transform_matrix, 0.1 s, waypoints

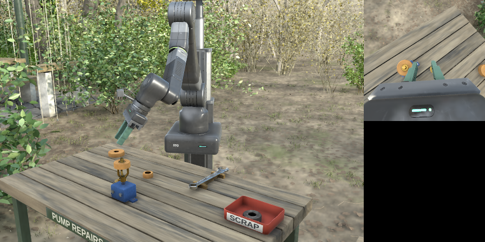R 594 -192 197, 17 -54 -82, -87 -47 13, 36. Base. Camera 1723 226 570, -95 -16 -25, -17 99 -1
matrix: 0.457 -0.872 0.173 0.594 -0.694 -0.472 -0.544 -0.192 0.556 0.129 -0.821 0.197; gripper: 0.036
base: 0.000 0.000 0.000

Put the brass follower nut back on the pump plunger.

matrix: 0.446 -0.892 0.074 0.579 -0.775 -0.426 -0.467 -0.200 0.448 0.151 -0.881 0.180
